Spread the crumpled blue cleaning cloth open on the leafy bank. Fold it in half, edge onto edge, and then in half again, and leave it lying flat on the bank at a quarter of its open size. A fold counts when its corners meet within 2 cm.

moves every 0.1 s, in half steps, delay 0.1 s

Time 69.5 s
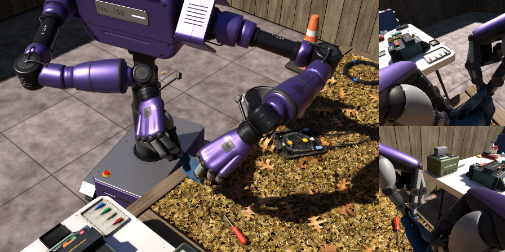C539 R488814596549587488476500403000t526570718i542589720m511590720r482575598l461573589e342754658 L515814572478593530581500559000t523429719i541413719m511409719r482425598l461427589e637747661

hold
hold
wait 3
Lt504478493i499502500m500506497
R500496502 L502496502t504491496i499499499m500497499r500501503l502502504
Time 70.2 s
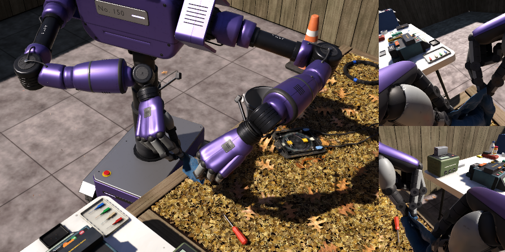C539 R488814596549587488476500403000t526570718i542589720m511590720r482575598l461573589e341754658 L515814572478593530581500559000t523429719i542413719m511409719r482425598l461427589e637747661

R502492502 L502492502t503512498i500483501m500483500r500502507l501502506
R502490502 L502488502t504514498i500481499m500483499r500504515l502504513
R504488502 L502486502t502526500i500474498m500479501
R504486500 L504484500t500516501i500484500m500488501r500501508
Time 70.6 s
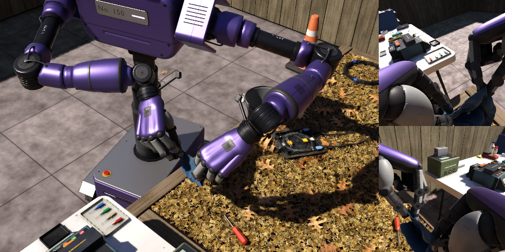C539 R488813596549586488476500403000t526570718i542589720m511590720r482575598l461573589e342754658 L515813571478593530581500559012t527437717i541401720m511395718r482428606l462430596e637747662

R504482498 L510480496502500502500i500491500m500494501r500500504l500500503
R506480496500498498500 L516474492t500501500
R508476494 L524470486504500504500
R506474492500496496500 L528468482506500504500
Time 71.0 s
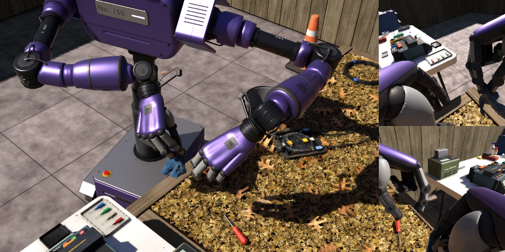C539 R489809595549586488477500403000t526570718i542589720m511590720r482575598l461573589e342751657 L518809570477592531580500559042t527453718i541384719m511384719r483429616l462431604e637748662

R508472492498496496500 L532472480508502506500l501500500e494464456
R508476490498496496500 L532482478510502506500e494462454
R508478490 L532500480512500506500
R508478488498498496500 L530516480514500506500
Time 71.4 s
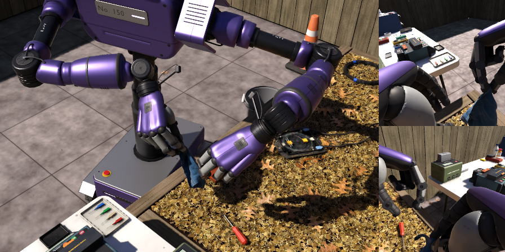C539 R490805593551585489479500402000t526570718i542589720m511590720r482575598l461573589e341750656 L523804566473590535581501559042t527452717i541384719m511384719r483429616l463431604e637747661

R510482490 L526528484514500508500
R506486492500498498500 L520528488510500506500
R506490498 L516520494506498504500
R504492500 L510512498504498502500
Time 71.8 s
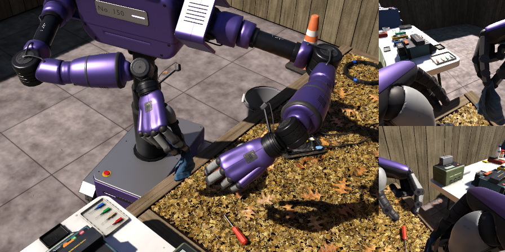C539 R492801590553584490481500402000t526570718i542589720m511590720r482575598l461573589e342748656 L528809563468584544581501558042t526452717i541384719m511384719r483429616l463431604e636745656

R502496502498500498500
R500498500 L502500502
hold
hold
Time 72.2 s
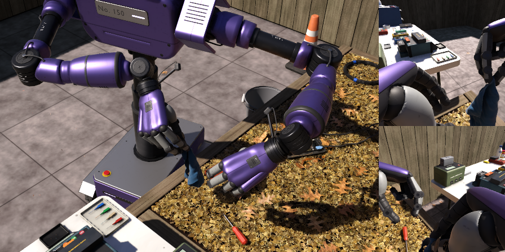C539 R492800590553584490481500402000t526570718i542589720m511590720r482575598l461573589e342748656 L530810562466582546581500559042t526452717i541384719m511384719r483429616l463431604e635745655

L500498502
hold
hold
hold
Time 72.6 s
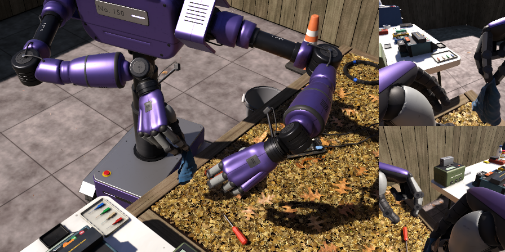C539 R492800590554584490481500402000t526570718i542589720m511590720r482575598l461573589e342748656 L530810562467583545581500559042t526452717i541384719m511384719r483429616l463431604e635745655

hold
R500500502
hold
hold
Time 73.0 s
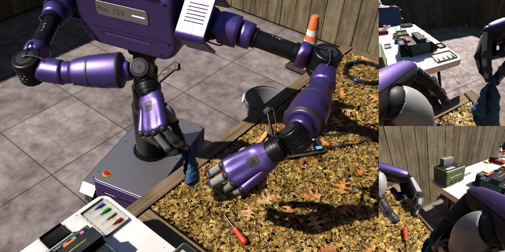C539 R492800590554584490481500402000t526570718i542589720m511590720r482575598l461573589e342748656 L530810562467583545581500559042t526452717i541384719m511384719r483429616l463431604e635745655

hold
hold
hold
hold
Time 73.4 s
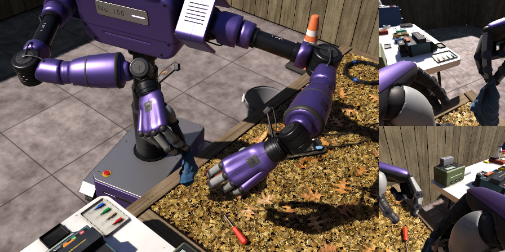C539 R492800590554584490481500402000t526570718i542589720m511590720r482575598l461573589e342748656 L530810562467583545581500559042t527452717i541384719m511384719r483429616l463431604e635745655

hold
hold
hold
hold
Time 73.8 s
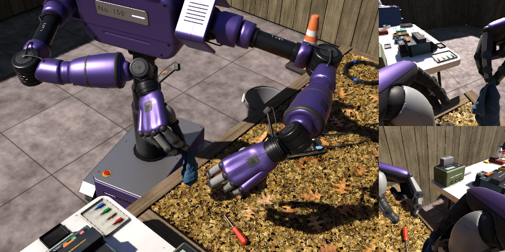C539 R492800590554584490481500402000t526570718i542589720m511590720r482575598l461573589e342748656 L530810562467583545581500559042t527452717i541384719m511384719r483429616l463431604e635745655

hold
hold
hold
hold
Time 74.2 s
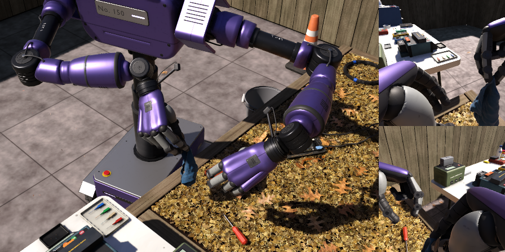C539 R492800590554584490481500402000t526570718i542589720m511590720r482575598l461573589e342748656 L530810562467583545581500559042t526452717i541384719m511384719r483429616l463431604e635745655

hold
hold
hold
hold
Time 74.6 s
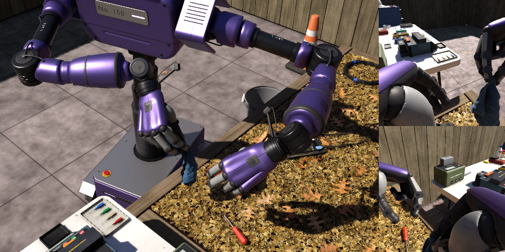C539 R492800590554584490481500402000t526570718i542589720m511590720r482575598l461573589e342748656 L530810562467583545581500559042t526452717i541384719m511384719r483429616l463431604e635745655

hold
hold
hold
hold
